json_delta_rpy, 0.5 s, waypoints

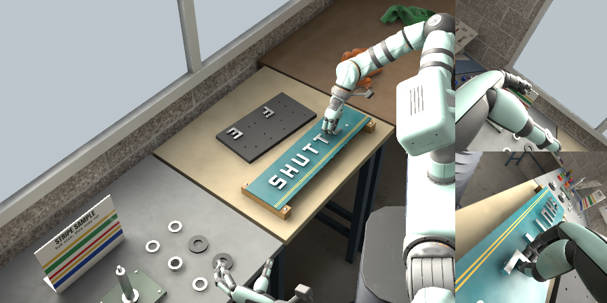R 329 -409 56, 3 2 -100, 46 89 3, 5, tips 13 30 104, 18 48 105, 4 48 105. L 435 330 370, 28 -95 -16, -96 -28 -3, 81, tips 13 10 103, 18 -89 104, 3 -89 105. Base. Camera 266 885 1292, 22 -66 -72, -97 -24 -7

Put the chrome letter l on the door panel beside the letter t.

{"right": {"position": {"x": -0.4, "y": -0.1, "z": -1.8}, "grip": 0.11, "thumb": {"thumb_x": 0.0, "thumb_y": -2.4, "thumb_z": 0.4}, "index": {"index_x": -0.1, "index_y": 1.3, "index_z": 0.1}, "middle": {"middle_x": 0.0, "middle_y": 1.3, "middle_z": 0.1}}, "left": {"position": {"x": -0.1, "y": -0.1, "z": 0.1}}, "base": {"forward": 0.0, "left": 0.1, "turn_left": 0.0}}
